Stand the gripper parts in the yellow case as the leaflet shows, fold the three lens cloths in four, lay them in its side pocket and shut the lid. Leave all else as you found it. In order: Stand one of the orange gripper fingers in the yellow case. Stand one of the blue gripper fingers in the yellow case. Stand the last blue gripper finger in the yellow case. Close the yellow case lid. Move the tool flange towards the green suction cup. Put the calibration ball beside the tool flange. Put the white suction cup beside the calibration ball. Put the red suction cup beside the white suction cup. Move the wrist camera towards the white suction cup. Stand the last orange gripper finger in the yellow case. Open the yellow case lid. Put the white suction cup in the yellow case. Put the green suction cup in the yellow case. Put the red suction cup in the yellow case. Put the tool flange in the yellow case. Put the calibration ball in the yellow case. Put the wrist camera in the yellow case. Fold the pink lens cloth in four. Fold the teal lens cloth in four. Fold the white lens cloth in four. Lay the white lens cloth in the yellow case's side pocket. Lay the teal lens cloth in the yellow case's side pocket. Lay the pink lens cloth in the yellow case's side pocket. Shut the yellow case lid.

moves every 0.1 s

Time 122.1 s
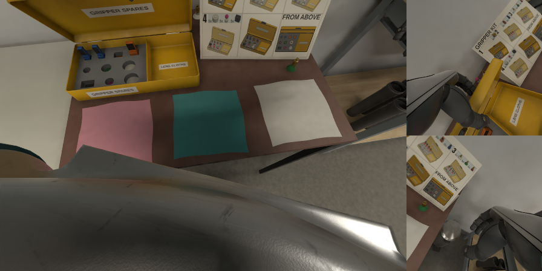C569 R627567339500600500511500599040t515519624i521574625m504574625e630526244 L460552365500600500472500404060t515491625i521416625m504416625e392512302 E514569

L501504489499501500500
L502503490500502500500
L501503492
L500503495
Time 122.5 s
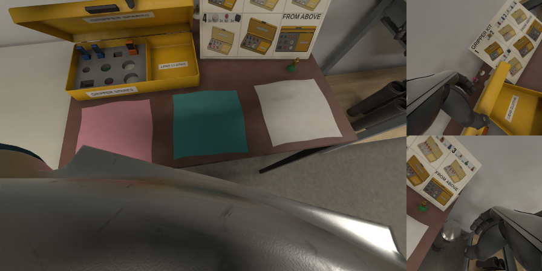C569 R627567339500600500511500599040t515519624i521574625m504574625e630526243 L461553361500600500470500405060t515491625i521416625m504416625e391511300 E514569

hold
hold
hold
hold
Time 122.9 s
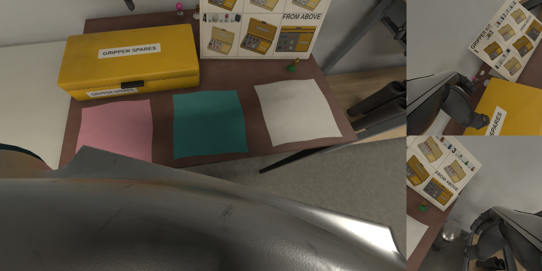C569 R627567339500600500511500599040t515519624i521574625m504574625e630526243 L461553360500600500470500405060t515491625i521416625m504416625e390512300 E514569

hold
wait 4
L502501504500504500500t500505500i500495500m500495500
L504503509500508500500
L505504514500511500500
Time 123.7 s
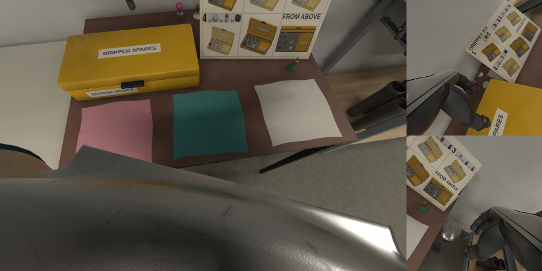C569 R627567339500600500511500599040t515519624i521574625m504574625e630526243 L462554363500600500463500407068t515495625i521411625m504412625e391512300 E514569

L505505517500513500500
L506505518500514500500
L507505519500515500500
L507505519500515500500
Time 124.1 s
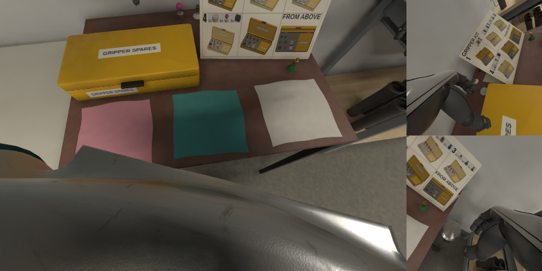C569 R627567339500600500511500599040t515519624i521574625m504574625e630526243 L465556371499600500444499417069t515495625i521411625m504411625e395514304 E514569

L506505518500514499500
L506505518501514499500
L506505518501514500500e515502511
L506505517500513500500
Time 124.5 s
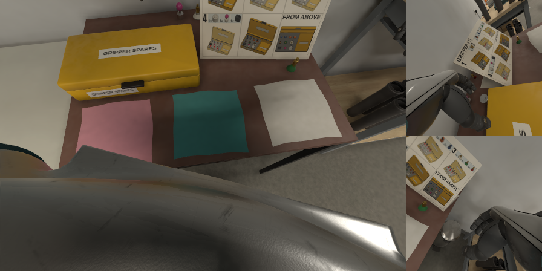C569 R627567339500600500511500599040t515519624i521574625m504574625e630527243 L467559379500600500428500431069t515495625i521411625m504411625e400516309 E514569

L505504515500512500500
L504504511501510500500
L503503508501507500500
L501501504
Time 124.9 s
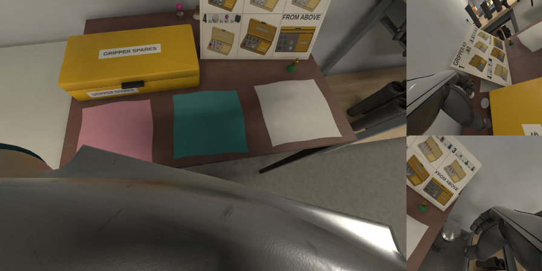C569 R627568339500600500511500599040t515519624i521574625m504574625e630526244 L469560383500600500420500440069t515495625i521411625m504411625e406518313 E514569

hold
L500500500
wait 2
L499500500
L497500500 B500500498
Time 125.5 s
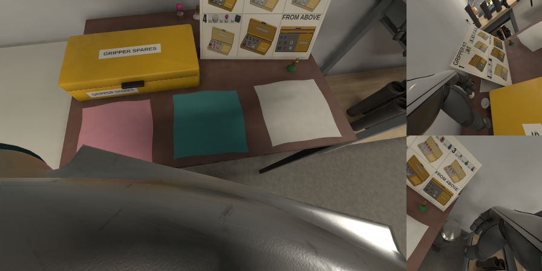C569 R627568340500600500511500599040t515519624i521574625m504574625e630526244 L469560383500600500420500440069t515495625i521411625m504411625e406519313 E514569

L496500500 B500500497
L495500499500499500500 B500500496
L494500499 B500500495
L492500499500498500500 B500501493
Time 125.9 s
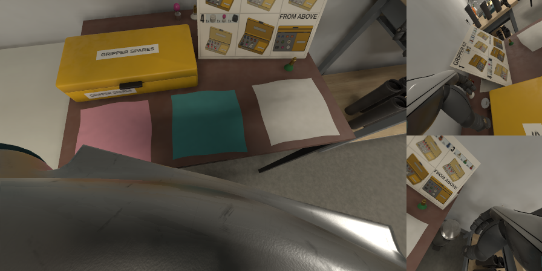C569 R627568340500600500511500599040t515519624i521574625m504574625e630526244 L466560383500600500420500439069t515495625i521411625m504411625e404519312 E514569

L491500498 B500501492
L490500498500498500500 B500501491
L488500498500498500500 B500500490
L487500497500498500500 B500500489
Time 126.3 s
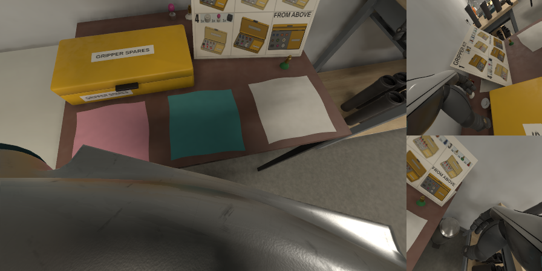C569 R627568340500600500511500599040t515519624i521574625m504574625e630526244 L462560382500600500422500437069t515495625i521411625m504411625e401519310 E514569

L486500497500497500500 B500501488
L485500497500497500500 B500501487
L483500496499497500500 B499501486
L483500496499497500500 B499501485
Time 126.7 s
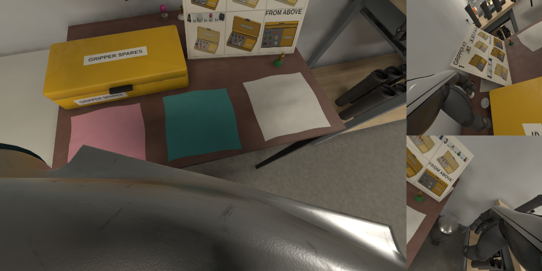C569 R627568339500600500511500599040t515519624i521574625m504574625e630526244 L455560380500600500425500434069t515495625i521411625m504411625e396520307 E514569

L482499495500497500500 B500501484
L481500495500497500500 B500501483
L480500495500496500500 B500501482
L479500493500496501500e486498487 B500501481
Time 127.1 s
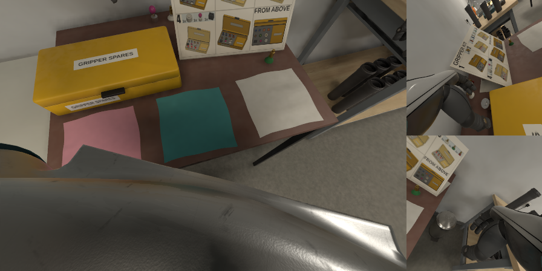C569 R627568339500600500511500599040t515519624i521574625m504574625e630526245 L447560378500600500429500430069t515495625i521411625m504411625e391521302 E514569

L478500492500496500500 B500501480
L478500492500496500500 B500501480
L477500492500496500500 B500501479
L476500492499496500500 B500501479
